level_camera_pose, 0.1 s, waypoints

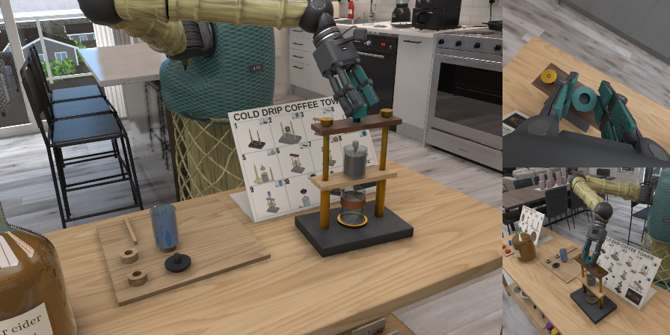R 225 242 923, 37 79 -49, -79 -1 -61, 39. Camera 571, -2 38 92, 100 5 0
R556561481537579451421499439039

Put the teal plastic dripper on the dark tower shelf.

R556564481537578450421499439030
